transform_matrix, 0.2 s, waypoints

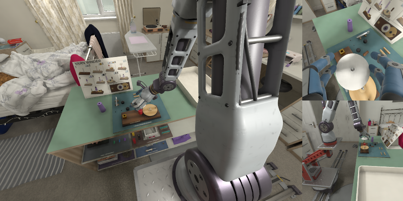R 702 138 955, 34 58 -74, 87 -50 0, 89, tips 18 -53 147, 18 53 147, -18 49 147, -18 -50 147. Base. Head -16 47. Camera 269 168 1420, 65 -18 -74, -27 -96 0
matrix: 0.367 0.867 0.338 0.702 0.643 -0.499 0.581 0.138 0.672 0.005 -0.740 0.955; gripper: 0.089; thumb: 0.018 -0.053 0.147; index: 0.018 0.053 0.147; middle: -0.018 0.049 0.147; ring: -0.018 -0.050 0.147
base: 0.000 0.000 0.000
head: -0.275 0.827

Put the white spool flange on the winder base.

matrix: 0.365 0.867 0.340 0.702 0.643 -0.499 0.581 0.138 0.673 0.006 -0.740 0.892; index: 0.018 0.052 0.147; middle: -0.018 0.033 0.147; ring: -0.018 -0.034 0.147
